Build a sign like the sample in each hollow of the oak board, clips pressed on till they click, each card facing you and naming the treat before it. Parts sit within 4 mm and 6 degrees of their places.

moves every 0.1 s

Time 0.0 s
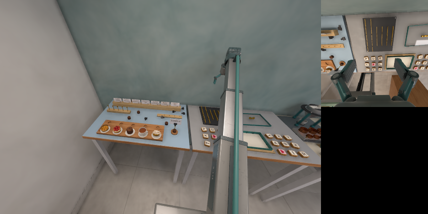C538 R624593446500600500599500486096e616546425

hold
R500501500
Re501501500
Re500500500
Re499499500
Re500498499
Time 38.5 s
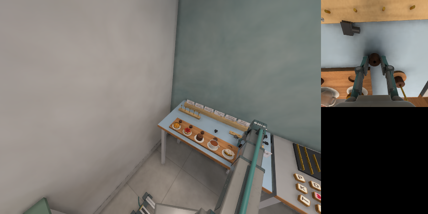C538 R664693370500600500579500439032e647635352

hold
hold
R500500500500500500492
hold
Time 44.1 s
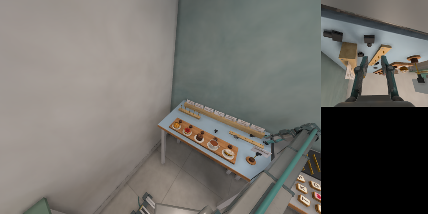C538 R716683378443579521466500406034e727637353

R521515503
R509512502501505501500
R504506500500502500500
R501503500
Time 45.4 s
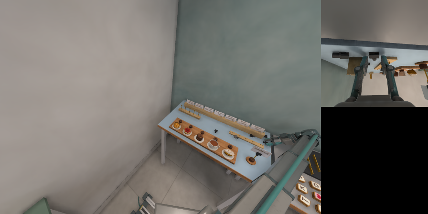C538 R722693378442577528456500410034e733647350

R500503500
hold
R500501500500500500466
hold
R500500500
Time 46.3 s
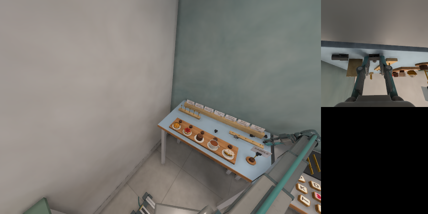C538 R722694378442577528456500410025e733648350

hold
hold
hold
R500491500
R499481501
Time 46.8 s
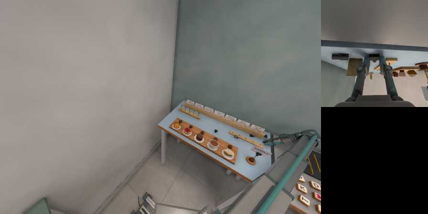C538 R722693378442577528455500410025e733648350

R493468504499497497500
R485461508498494495500
R480465511497492493500
R477475512496492492500
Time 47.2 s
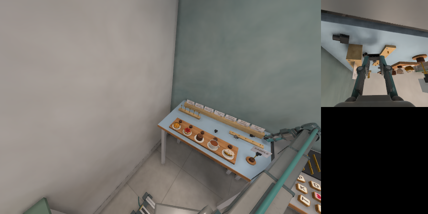C538 R718682381445580524461500408025e729637353

R477484513497492492500
R475490514497491491500
R467490519496487488500
R455488525495483484500
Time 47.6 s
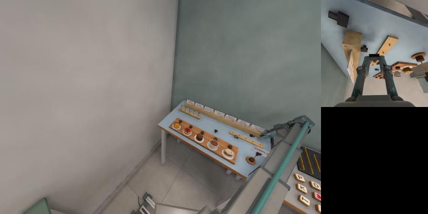C538 R709679385452586515471500404025e718630361

R443486532495478479500
R435485537496475475500
R431485539497474473500
R429486541499473472500
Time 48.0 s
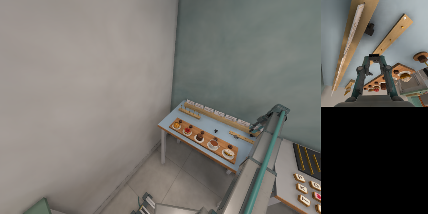C538 R690674396474596501497500400025e691621376

R428487541501473472500
R428488542503472472500
R428489542505472473500
R428491543507472473500
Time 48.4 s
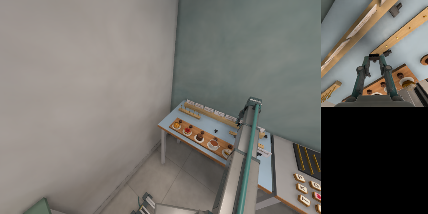C538 R667671409503600501526500404025e655616388

R428492543510473474500
R427493544512473474500
R427494544514472475500
R426496545516472476500
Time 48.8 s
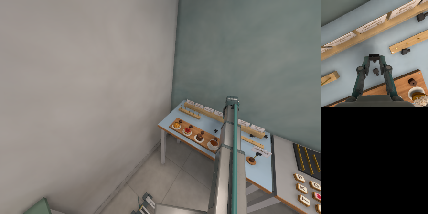C538 R648669421526596515550500413025e622616390

R426497545517472477500
R425499545519472479500
R425500545520472480500
R425501544522472482500
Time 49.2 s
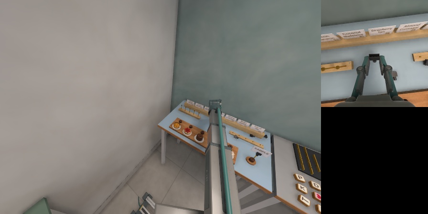C538 R622668437539580545576499435025e595622388

R428502542522473484500
R434503539521475487500
R447503531518480491500
R461503523514485494500
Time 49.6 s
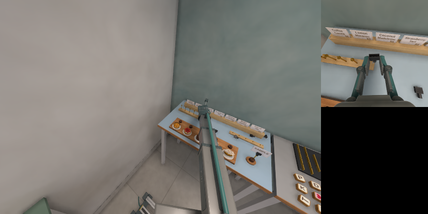C538 R602669448534562570590499456025e578632384

R476502514
hold
hold
hold
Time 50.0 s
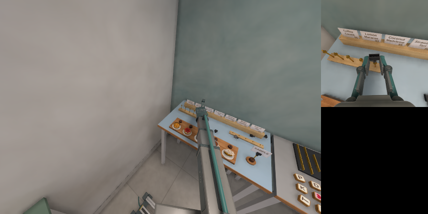C538 R597669451532558575592500461025e575635383

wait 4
R501500500
hold
hold
R501506499
R500511499
R500515499
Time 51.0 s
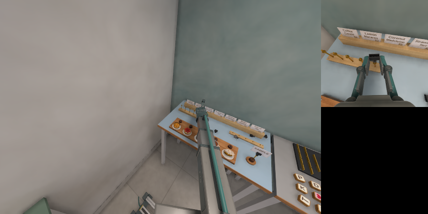C538 R598671451532558575592500461025e575636383

R500515500
R500514500
R501512501
R501511501
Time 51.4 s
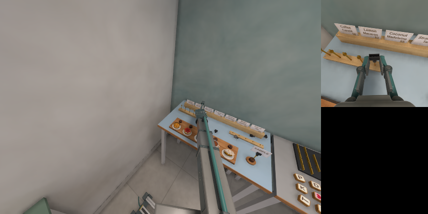C538 R598675451532557576592500461025e575640383

R501511501
R501512501
hold
hold
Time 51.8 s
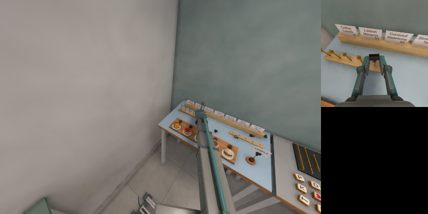C539 R596675451532556577592500461025e573641383

R501511501497500501500
hold
hold
R501505501
R500501500497500501515
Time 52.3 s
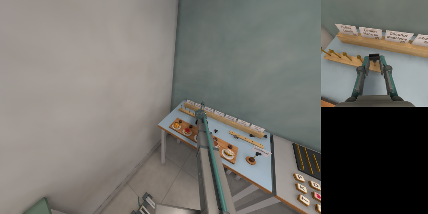C538 R598675451532556577592500462025e575641383

R500500500
hold
hold
R500499500499500500500
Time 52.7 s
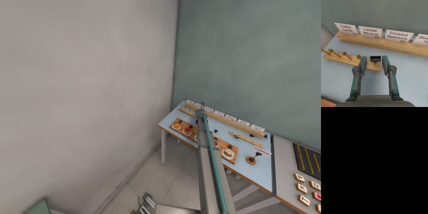C538 R598675451531558576592500462040e575640383

R501500501494500502500
R501498502488501505500
R502497504478501509500
R502496505469500513500
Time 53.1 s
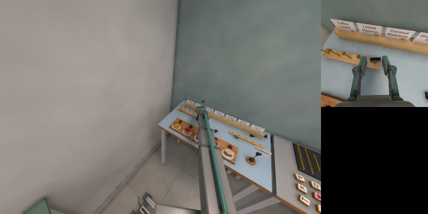C538 R598675451528569566592500461040e577636387

R502495506461500517500
R502493506456499519500
R502491506455500520500
R501490506457499519500
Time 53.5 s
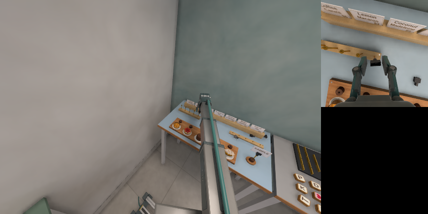C538 R599673453512595529592500461040e585622409

R501492504465500515500
R501493503474500511500
R501497501484500507500
hold
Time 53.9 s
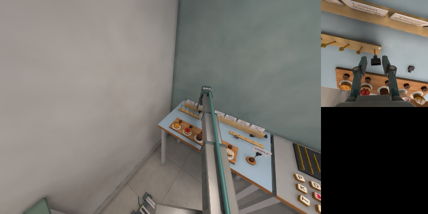C538 R599671454501600502592500462040e593616428

hold
R500500500
hold
hold
R499503500
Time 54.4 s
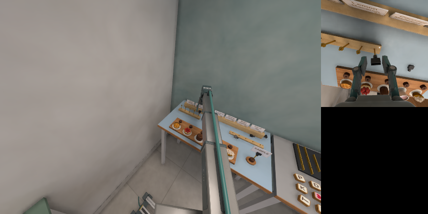C538 R599671454500600500592500462040e593616430

R499505499
R499506499
R499504499
hold
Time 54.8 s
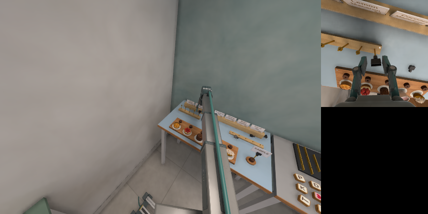C538 R599672454500600500592500462040e593617429

hold
R500500500500500500460
hold
hold
hold
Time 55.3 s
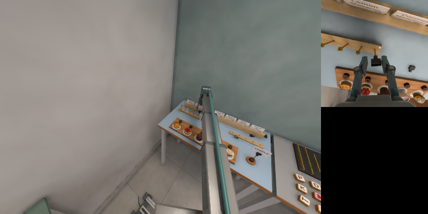C538 R599672454500600500592500462032e593617429

hold
hold
hold
hold
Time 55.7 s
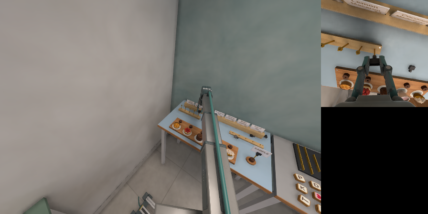C538 R599672454500600500592500462025e593617429

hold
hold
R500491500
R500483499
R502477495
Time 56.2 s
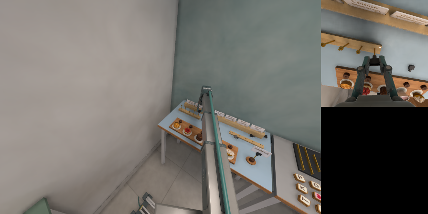C538 R599671454500600500592500462025e593615429

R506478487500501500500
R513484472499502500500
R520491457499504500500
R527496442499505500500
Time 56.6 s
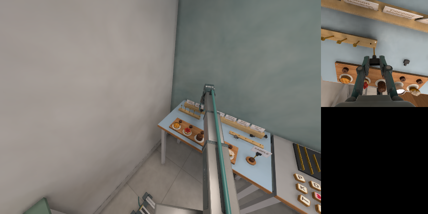C538 R602665447500600500592500460026e596610423

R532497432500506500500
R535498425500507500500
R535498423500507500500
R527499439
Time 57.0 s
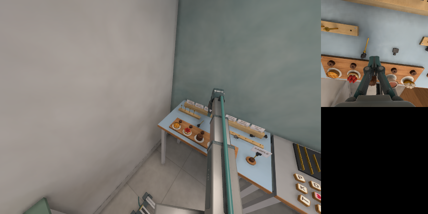C538 R612664425500600500589500454000e604610402

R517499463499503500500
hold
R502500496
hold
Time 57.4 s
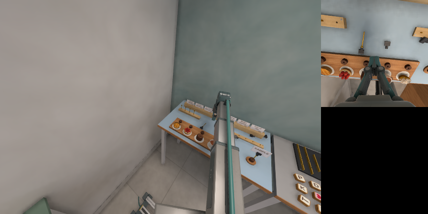C538 R617664416499600500587500452000e608610393

R500500500500499500540
R498502501499494501500
R497504501498488501500
R494507500496477502500
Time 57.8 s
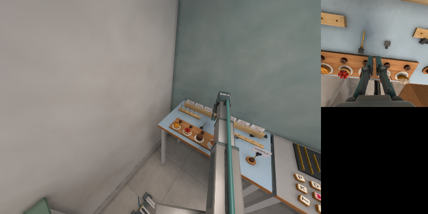C538 R616664416499600499590500456012e608610394

R492509500494468502500
R490512500493459501500
R489513500491453501500
R489514500491450500500
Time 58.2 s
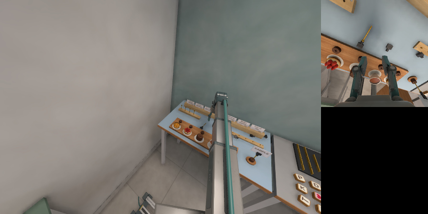C538 R614668416500600492600500493040e605613398

R489515500490449499500
R489515500491449497500
R489515500491449496500
R489514500492449495500
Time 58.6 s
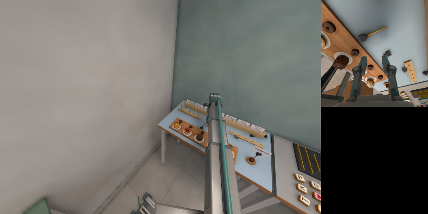C538 R610672416509598483589500545040e598618402

R489514501492449494500
R490514501493449493500
R489514501494449492500
R490514501496449491500
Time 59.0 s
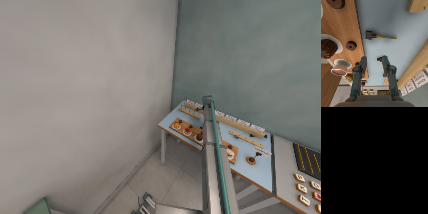C538 R607677416524596485552500585040e587623401

R489515502497448490500
R489515502498448490500
R489514503499448490500
R489514502501449490500
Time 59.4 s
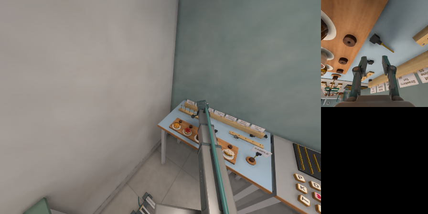C538 R604681417539592500500500600040e577629392

R489514502502450490500
R488513502503452491500
R489512503504455492500
R491510502504464494500
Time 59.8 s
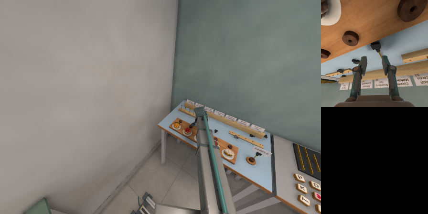C538 R600686418541588524450500586040e572634380

R494507502503473496500
R496503501502484498500
hold
R499501500
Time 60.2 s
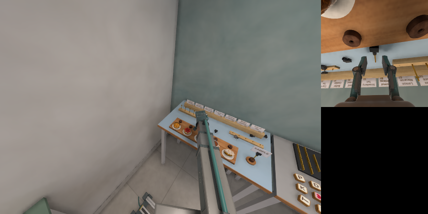C538 R599687418537586535431500572040e573637374

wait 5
R499500500
hold
hold
R500507500500499500500
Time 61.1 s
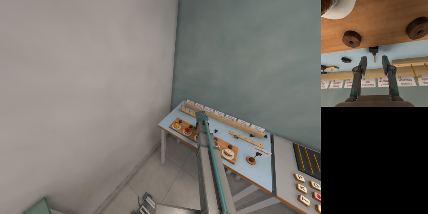C538 R598687418537586536430500572040e573637373

R500514500
R500519500
R500519500
R500513500
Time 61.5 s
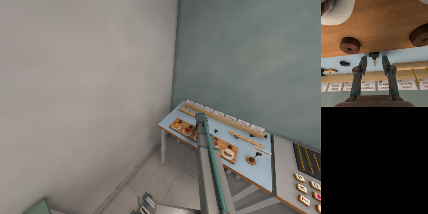C538 R598692418537586536430500571040e573641373

hold
hold
hold
R500500500500500500460
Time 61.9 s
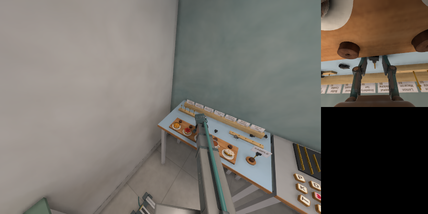C538 R598694418537586536430500571040e573642373

hold
hold
hold
hold
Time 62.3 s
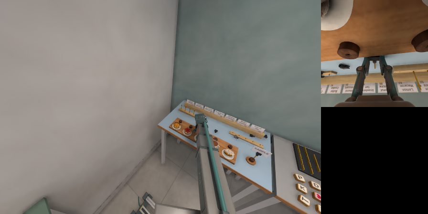C538 R598694418537586536430500571025e573642373

hold
hold
hold
R500491500
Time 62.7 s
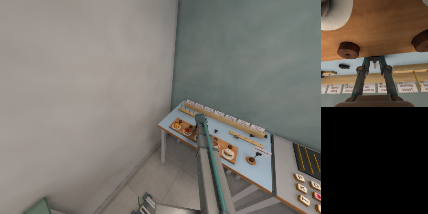C538 R598694418537586536430500571025e573642373

R500482500500501500500
R498475500499504501500
R495474501497509503500
R489476502494518507500
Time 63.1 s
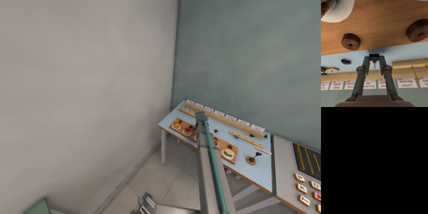C538 R598688418537586534432500573025e572637374

R484478504492527512500
R478478505491536517500
R475477505491542520500
R472476506492545523500
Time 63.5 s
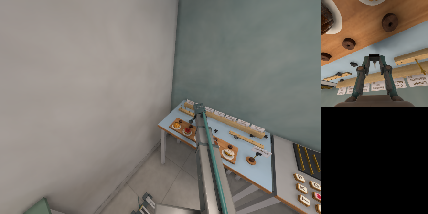C538 R592681419531594515460498592025e571628386

R470477506494547525500
R470478507497547526500
R470479507500548526500
R470480508504547525500
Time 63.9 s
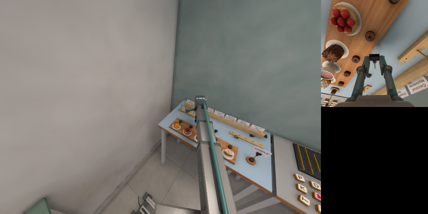C538 R583674421509600501510499600025e574619397

R470481509507548525500
R470483509510548523500
R470483510513548522500
R471485510516548520500
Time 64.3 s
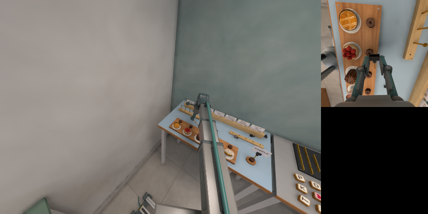C538 R574668424486598511558499582025e577615393

R471486510519548518500
R472487510521548516500
R473488510523547513500
R473489510524547510500
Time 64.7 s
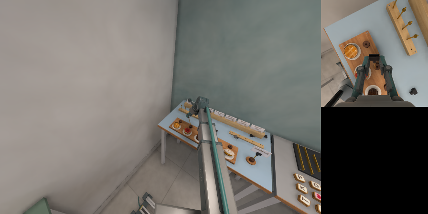C538 R565664427482590540590499543025e571615380

R475490510525547506500
R475492509525547503500
R476493509525545500500
R477493508524543497500
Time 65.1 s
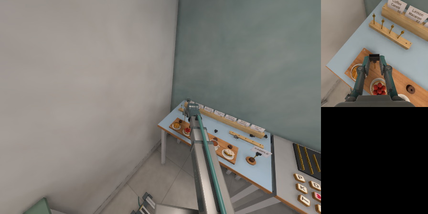C538 R558662430502578563600499499025e553620369

R478494508522541495500
R479496507520538494500
R481499506518534493500
R486504505514526494500
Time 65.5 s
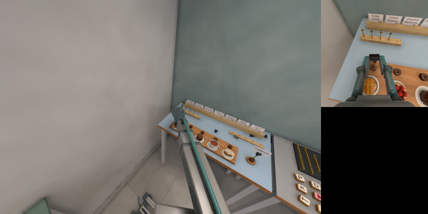C538 R551661432538560570588499453025e532627368

R491511503510518495500
R495514501
R498511500503505499500
hold
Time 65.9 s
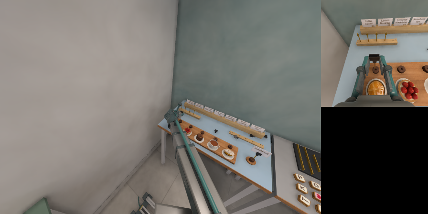C538 R548664433551552568580500440025e524634370

R500502500500501500500
hold
hold
hold
R501503500
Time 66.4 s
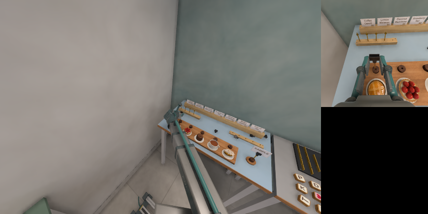C538 R548665433552552568579500439025e523634370

R501506499499500499500
hold
hold
hold
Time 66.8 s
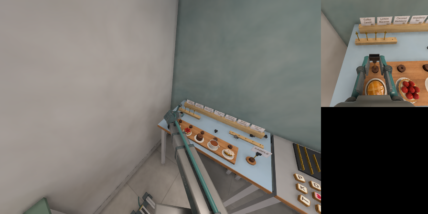C538 R549667433553552567579499439025e523636370

hold
R501501500
R501503500
R500505500
R500507500
R500508500
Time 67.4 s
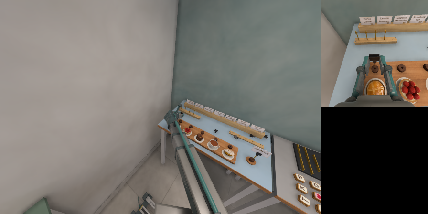C538 R549668433553552567579499439025e524637370

R500508500
R500508500
R500508500
R500508500
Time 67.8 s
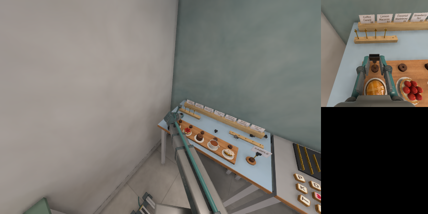C538 R549670433553552567579499439025e524639370

R500508500
R500508500
R500508500
R500507500
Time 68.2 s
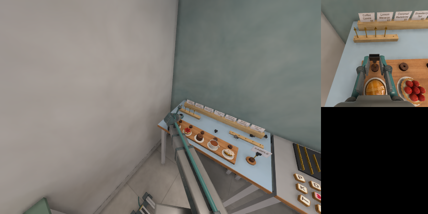C538 R549672433553552568579499439025e524641370

R500500500
hold
hold
hold
